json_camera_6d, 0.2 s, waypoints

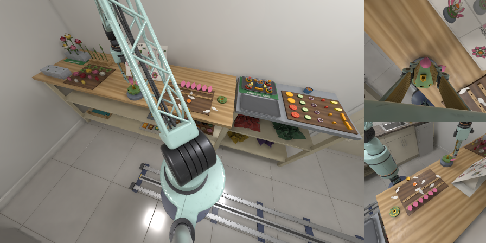R -437 -359 1023, -2 59 81, 90 -34 27, 37. Base. Camera 745, 0 -58 -81
{"arm": {"position": [-0.437, -0.359, 1.023], "rotation": [-0.436, -0.732, 0.524, 0.900, -0.343, 0.270], "gripper": 0.037}, "base": [0.000, 0.000, 0.000]}

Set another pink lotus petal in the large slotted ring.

{"arm": {"position": [-0.436, -0.356, 1.027], "rotation": [-0.436, -0.732, 0.523, 0.900, -0.340, 0.274], "gripper": 0.000}, "base": [0.000, 0.000, 0.000]}
